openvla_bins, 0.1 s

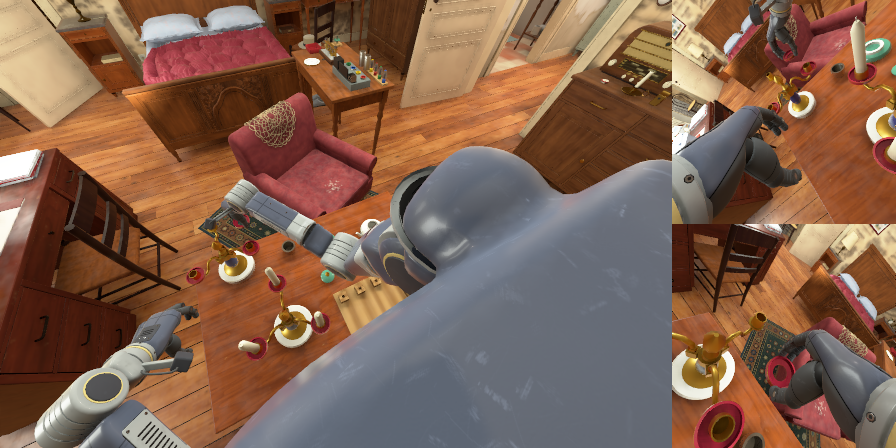R -334 -11 783, 0 54 84, -76 -55 35, 48, tips 15 17 124, 24 79 126, 6 81 125, -10 43 56, -22 42 51. L -354 263 540, 0 54 84, 25 82 -52, 65, tips 15 -6 124, 24 -87 126, 6 -87 125, -10 -40 66, -22 -39 60. Base. Head -45 57. Camera 871, 0 -54 -84

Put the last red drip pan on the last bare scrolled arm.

110 125 123 128 124 122 87 128 128 128 128 128 128 128 128 128 128 128 128 128 128 128 128 128 128 128 128 128 174 128 128 128 128 128 128 128 128 128 128 128 128 128 128 128 128 128 128 128 128
